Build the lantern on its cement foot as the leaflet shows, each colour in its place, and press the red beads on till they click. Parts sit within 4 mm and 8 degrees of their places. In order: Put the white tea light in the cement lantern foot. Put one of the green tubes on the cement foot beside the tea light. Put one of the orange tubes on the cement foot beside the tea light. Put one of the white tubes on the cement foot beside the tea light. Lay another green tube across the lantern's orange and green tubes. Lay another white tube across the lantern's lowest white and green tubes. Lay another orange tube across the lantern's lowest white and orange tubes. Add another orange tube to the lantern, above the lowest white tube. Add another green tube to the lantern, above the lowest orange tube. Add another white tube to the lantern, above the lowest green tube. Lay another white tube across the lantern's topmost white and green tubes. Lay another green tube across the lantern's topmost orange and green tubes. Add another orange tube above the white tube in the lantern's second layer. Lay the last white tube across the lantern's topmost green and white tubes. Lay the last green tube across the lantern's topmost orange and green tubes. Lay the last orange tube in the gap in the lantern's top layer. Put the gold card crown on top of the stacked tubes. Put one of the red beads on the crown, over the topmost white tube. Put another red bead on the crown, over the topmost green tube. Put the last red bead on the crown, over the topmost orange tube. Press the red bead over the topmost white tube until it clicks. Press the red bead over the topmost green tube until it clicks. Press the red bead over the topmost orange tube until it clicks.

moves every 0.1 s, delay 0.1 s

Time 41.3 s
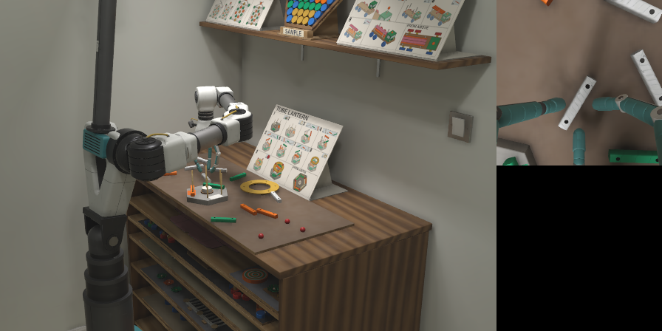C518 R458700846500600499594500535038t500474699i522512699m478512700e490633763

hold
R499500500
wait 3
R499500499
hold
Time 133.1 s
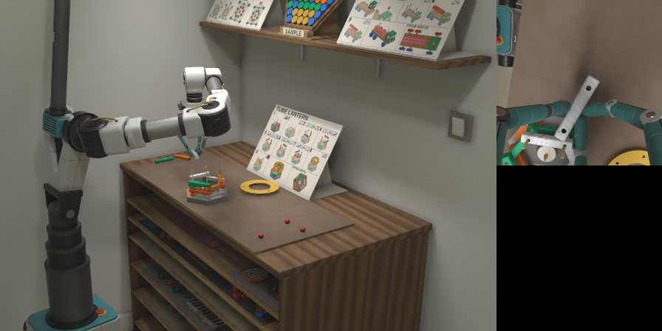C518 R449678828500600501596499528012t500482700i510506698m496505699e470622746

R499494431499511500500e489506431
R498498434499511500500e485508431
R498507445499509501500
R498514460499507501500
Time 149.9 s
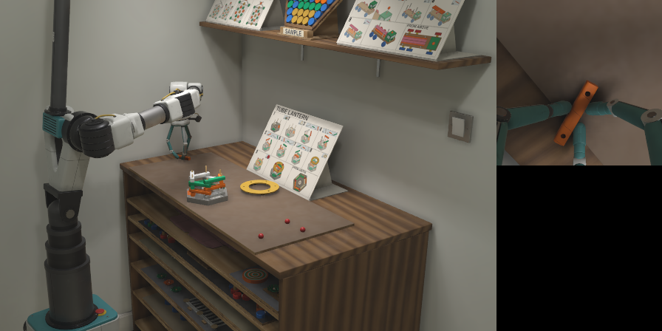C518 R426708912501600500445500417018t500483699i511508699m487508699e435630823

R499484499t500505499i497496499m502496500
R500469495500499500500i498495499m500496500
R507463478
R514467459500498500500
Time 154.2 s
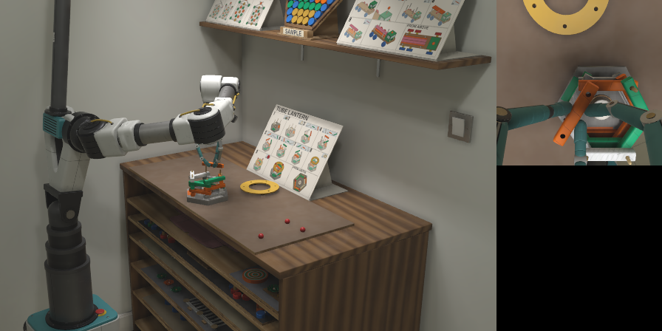C518 R466683809500600500460500409015t500484699i510508699m489508699e467622721

R498513500
R499514500
R499510500
hold
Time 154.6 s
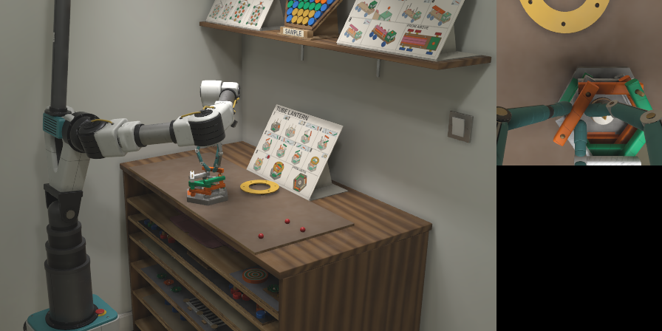C518 R466687809500600500459500409015t500484699i510508699m489508699e467624721

hold
hold
Rt500504499i498497499m502498499
R499500501t500501500i499499500m501499500
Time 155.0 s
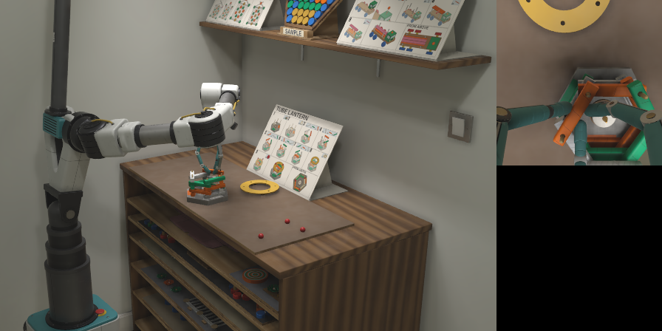C518 R466689809500600500459500409015t500484699i510508699m489508699e467624720

Rt500499500i501500500m499500500
Rt500499500i501501500m498501500
Rt500498500i502501500m498501500
R498498500t500498500i503501500m497501500
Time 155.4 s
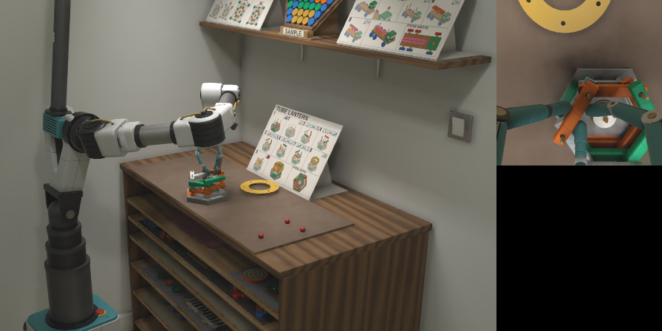C518 R467689809500600500459500409018t500482700i511509699m488509699e467624721

R498489500t500495500i507503500m494503500
R498480500t500494499i509504500m492503500e498491498
R498472500t500495500
R498471500t500498500
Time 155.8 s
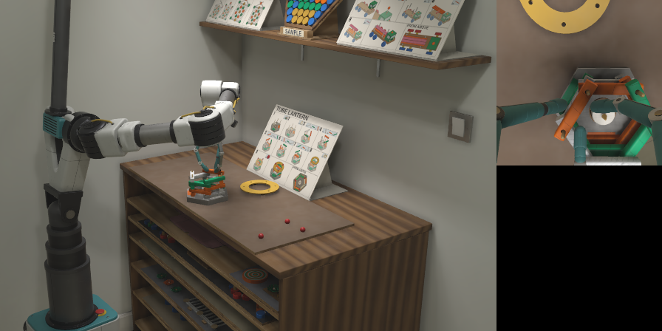C518 R466686809500600500460500409034t500476699i519513699m481512699e467623721

R498479500i502500500m498501500
hold
hold
hold
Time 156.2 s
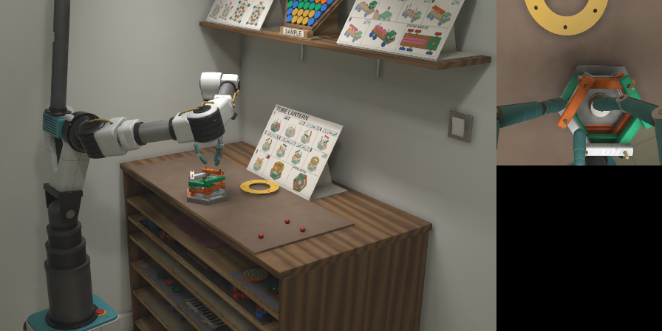C518 R466679809500600500460500409038t500475699i522513699m478513699e466620721

hold
R507489503500498500500t500494500i505503500m494503500
R518481505500495500500t500488500i510506500m490506500
R536481509500490500500t500484500i514508500m486507500
R551491512500485500500t500484500i515508500m486508500
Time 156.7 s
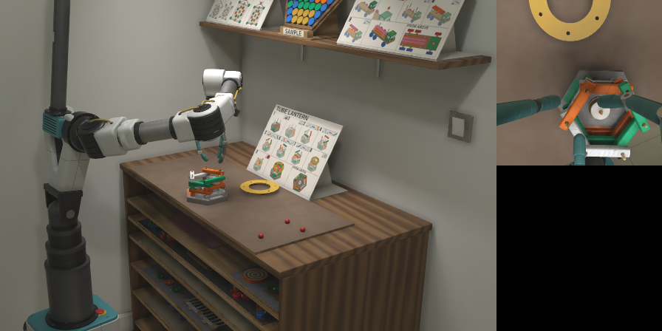C518 R470676810500600500463500407057t500465699i530517699m470518699e466619722

R560505514500482499500t500484500i515508500m485508500
R561517515500480499500t500484500i515508500m485509500
R556529513500480499500t500484500i515509500m485509500e506511519
R551539512500480499500t500484500i515509500m486508500e506514519
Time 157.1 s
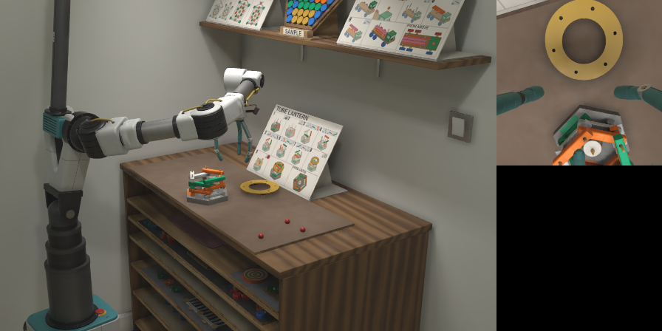C518 R490678814499600500483500402102t500443700i549528699m451529699e468620729

R547547511500481499500t500484500i514508500m486508500
R542550510500482499500t500484500i514508500m486508500
R532548508501486498500t500484500i514508500m485508500
R521543505501491498500t500484500i514508500m485508500
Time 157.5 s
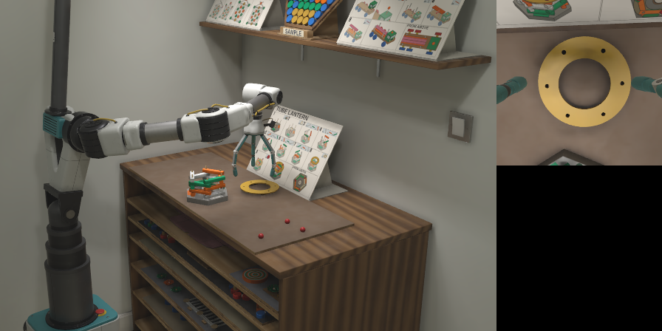C518 R506694818499600499505499400146t500420700i569540700m431540699e470625736

R510528502t500488500i510506500m490506500
Rt500494500
R500503500m499501500
hold
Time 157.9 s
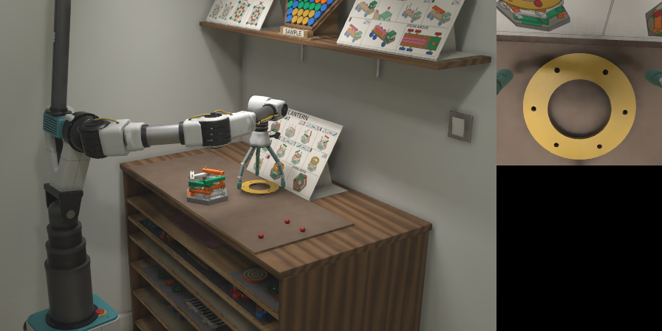C518 R510703819500600500510500401175t500405700i582547700m418547699e471630739

R498499500
hold
R498502500t500505500i495497500m505497500
R498508500t500511500i491495500m510494500
R498512499t500511500i490494500m510494500
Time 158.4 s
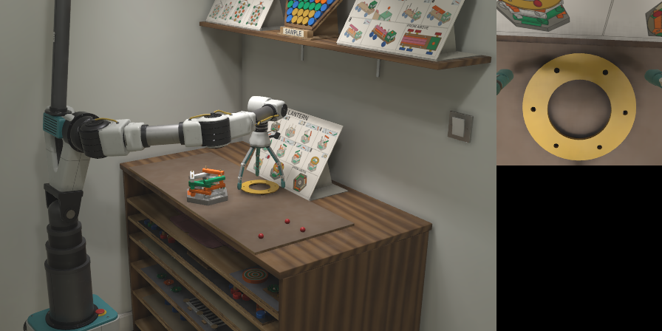C518 R510704819500600500510500401172t500407700i580546700m420546700e471630738

R498511500t500511500i491495500m510494500
R498506500t500511500i491495500m510494500
R498502500500499500500t500511500i491495500m510494500
Rt500501500i497498501m503498501
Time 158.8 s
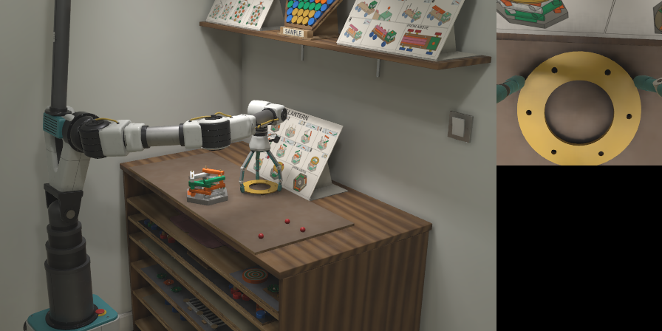C518 R510708819500600500510500401143t500422700i568539700m433539699e471632738

Rt500504501i491494502m509495502
R498499500t500505501i490494502m510494502
Rm510495502
Rt500506502i491495502
hold
R498491500t500506501
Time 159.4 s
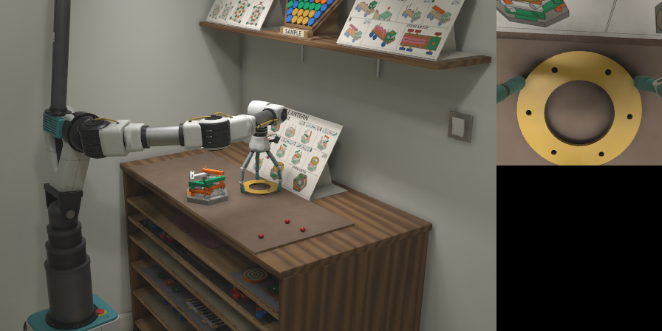C518 R510708819500600500511500401142t500422700i568539700m434538700e471632738

R498477500
R490462497500503500500
R477451492500507500500e496479487
R465449486500511500500e494478478
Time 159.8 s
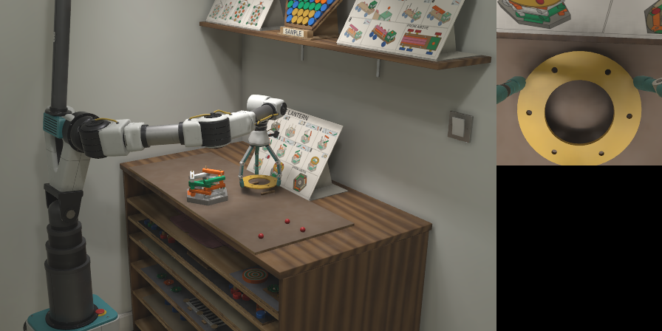C518 R509700818500600500509500400142t500423700i568539700m434538700e471630738

R457449482500514500500e493480474
R451453480500515500500
R448458478500516500500
R443466477499516501500
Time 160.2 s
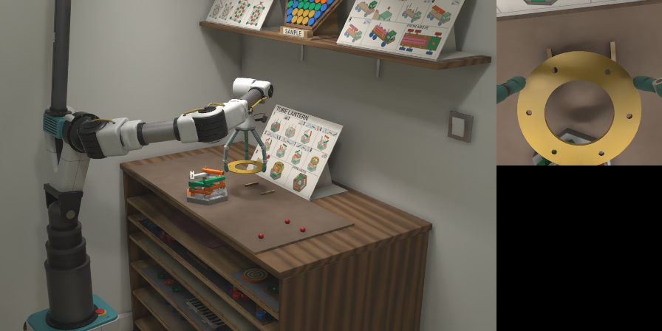C518 R495684813501600501493501400142t500423700i568539700m434538700e469623729

R439477475499516501500
R437487474499516501500
R435494473500516501500
R443504476500514501500e490504473
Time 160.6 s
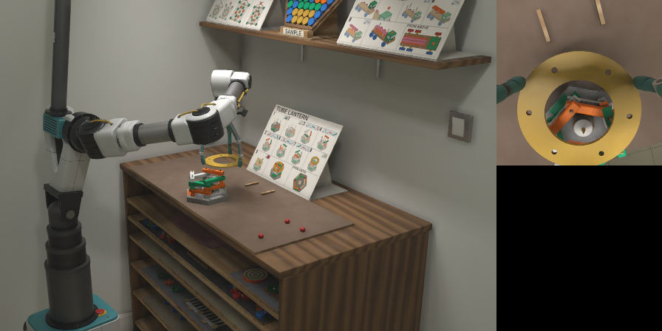C518 R475677804501600500475500403142t500423700i568539700m434538700e466621718

R458517483500510501500
R475522491499506501500
R488516496
R495506499
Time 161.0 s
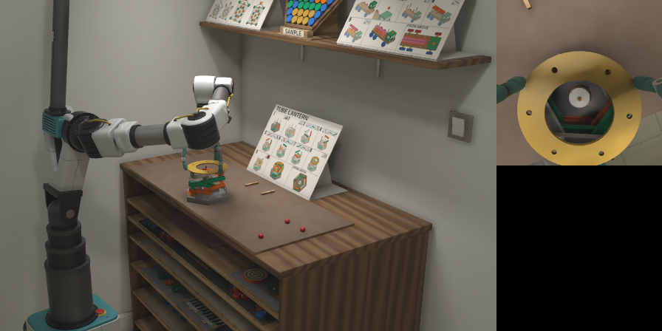C518 R462682798501600500464500407142t500423700i568539700m434538700e463623711

R498500500500500501500
R498499500
hold
hold
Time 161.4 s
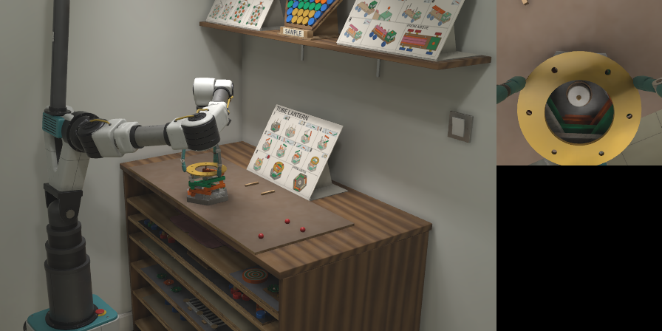C518 R461683798500600500463500407142t500423700i568539700m434538700e463623711

R498500500
R498502501500501500500
R498505501
R499507501
R499509500
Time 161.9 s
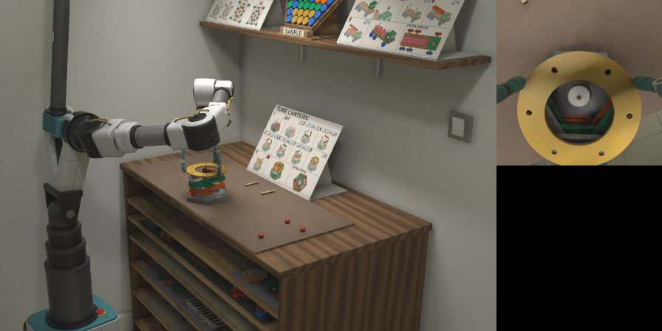C518 R461683798500600500463500407142t500423700i568539700m434538700e463624711

R499509500
Ri490495501m508494501
hold
hold
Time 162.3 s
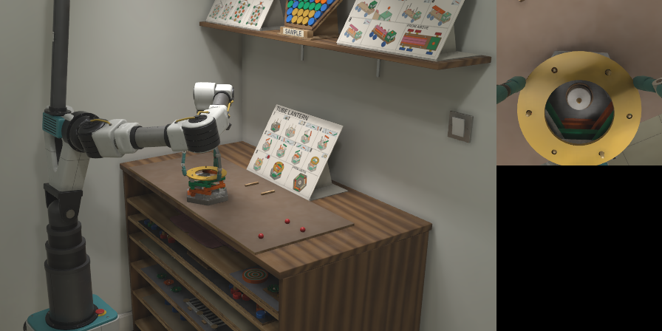C518 R461687798500600500463500407142t500423700i567539700m434538700e463625710

R498499500
hold
Ri492495501m510496501
Rt500503501i496498501m505498501
R498500500t500499500i499500500m499500500
Ri500501500
Rt500499500i501501500m498500500
Rt500498500i502501500m498501500
Rt500497500i502501500m498502500
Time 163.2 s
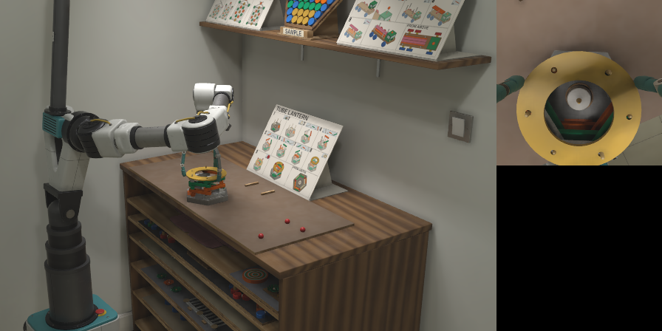C518 R461687798500600500463500407147t500420700i569540700m431539700e463625710

R499495501t500494500i505503500m494504500
R499487501i505503500
R499480501
R498477500i501500500m500501500
R498480500
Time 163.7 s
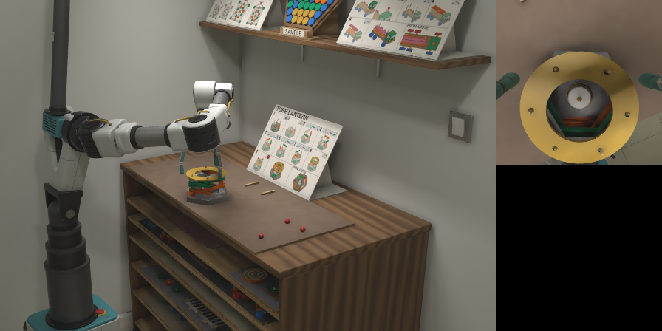C518 R461684798500600500463500407160t500414700i574544700m425543699e463624711

R498487500
hold
hold
hold
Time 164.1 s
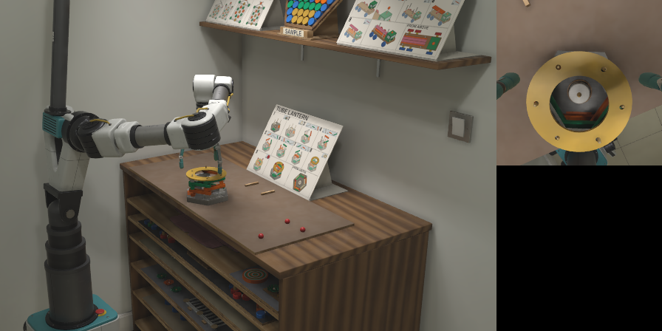C518 R461679798500600500463500407160t500414700i575543700m425543699e463623711

R505493490t500502500i498499500m502499500
R511488478t500508500i493496500m507496500
R520488461t500511500i490494500m510494500
R526492449t500511500i490494500m510494500
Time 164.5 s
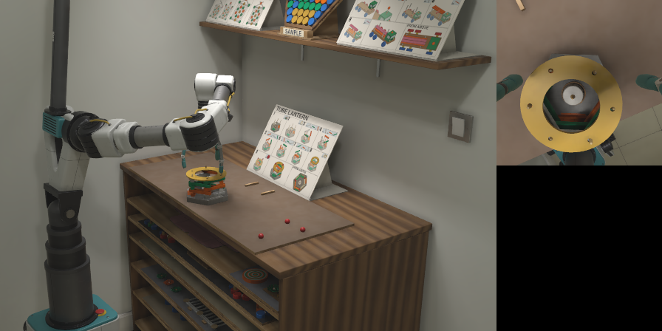C518 R463677794500600500463500407147t500420700i569540700m430540700e462623709

R530498442t500511500i490494500m510494500
R531502440500501500500t500511500i490494500m510494500
R531507440t500511500i490494500m510494500
R531511441499501499500t500511500i490494500m511494500
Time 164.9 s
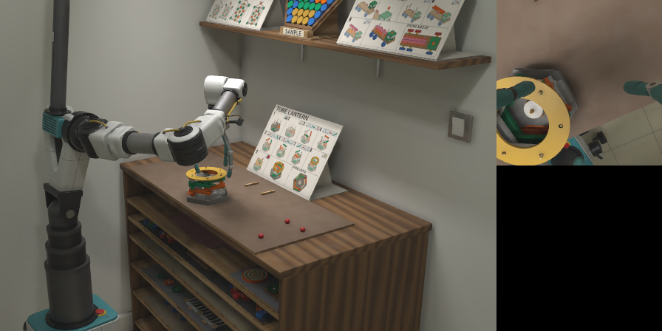C518 R474677775500600501462500407116t500435700i556532699m444532699e455629694

R531515441499501499500t500511500i490494500m511494500
R530517442t500512500i490494500m511494500
R530518442t500512500i490494500m510494500
R530518442t500512500i490494500m510494500e474516476
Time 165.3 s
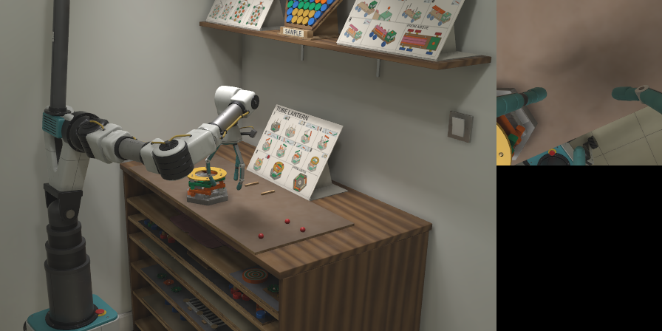C518 R485683755500600500461500408085t500451700i543524699m458524699e446636681

R530518442499501499500t500512500i490494500m510494500e476516479
R531518442t500512500i490494500m510494500
R531518442t500513500i489494500m510494500
R530518441t500511500i489494500m510494500
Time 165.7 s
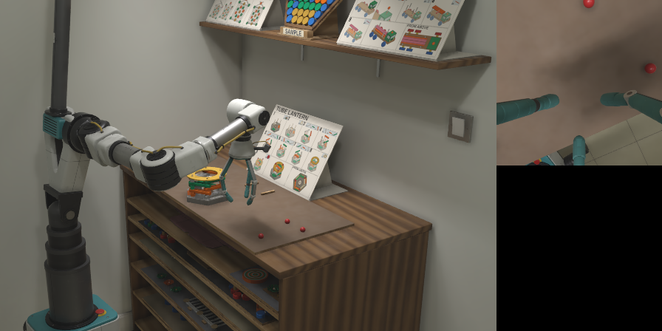C518 R496689735500600500461500408054t500468700i530517700m471517700e438641674

R530519442500501500500t500506500i495498500m504498500
R529521444t500501500i499500500
R523525455499501499500t500505498i494497498m506497498
R516528468t500501500i498498500m502499500
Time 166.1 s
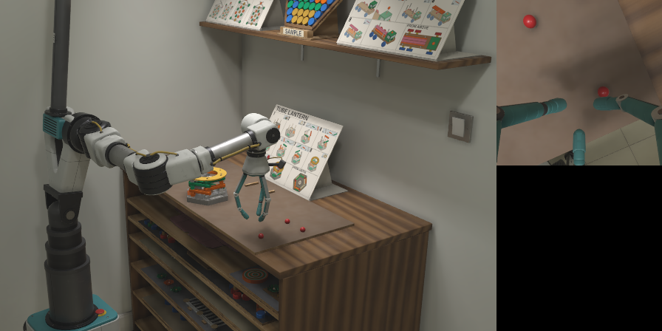C518 R507696716499600501460500408038t500476700i522513699m477513699e433642670

R508521483t500503499i497498499m503498499
R503511493t500498501i501501501m499501501
hold
hold
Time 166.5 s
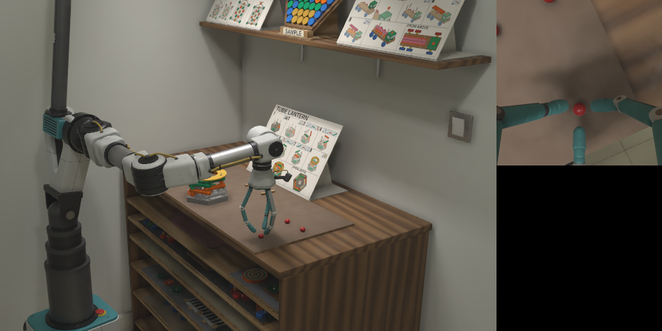C518 R510703709500600500460500409032t500478699i519512699m480512699e431643669

hold
R498505500t500503500i498498500m502498500
R497511500t500505500i496497500m504497500
R497513500t500505500i496497500m504497500
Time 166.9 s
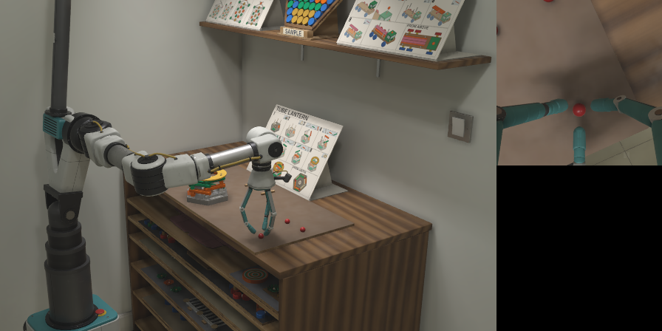C518 R510705709500600499460500409030t500479700i519511699m481511699e431643669

R498509500t500505500i496498500m504498500
R498504501t500505500i496498500m504498500
Rt500505500i496498500m504498500
Rt500505500i496498500m504498500
